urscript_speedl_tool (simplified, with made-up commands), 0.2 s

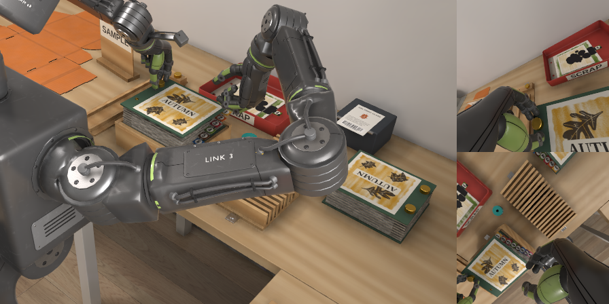R 31 611 987, -75 46 48, 39 89 -25, 21, tips 15 29 124, 24 64 125, 6 65 125, -10 40 66, -21 39 60. L -115 718 1182, 0 100 0, -29 0 -96, 27, tips 15 -26 125, 24 -68 125, 6 -67 125, -10 -40 66, -21 -39 59. Base. Camera 1632, 4 62 79, 100 -7 0

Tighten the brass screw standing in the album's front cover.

right: speedl(in_tool([0.000, 0.001, -0.001, 0.00, 0.00, 0.00]), a=5)
right: rq_move(201)
right: set_thumb([0.000, 0.000, 0.000])
right: set_index([0.000, 0.000, 0.000])
right: set_middle([0.000, 0.000, 0.000])
right: set_ring([0.000, 0.000, 0.000])
right: set_little([0.000, 0.000, 0.000])
left: speedl(in_tool([0.004, 0.001, -0.001, -0.02, -0.01, -1.93]), a=5)
left: rq_move(184)
left: set_thumb([0.000, 0.000, 0.000])
left: set_index([0.000, 0.000, 0.000])
left: set_middle([0.000, 0.000, 0.000])
left: set_ring([0.000, 0.000, 0.000])
left: set_little([0.000, 0.000, 0.000])
set_base([0.000, 0.000, 0.00])
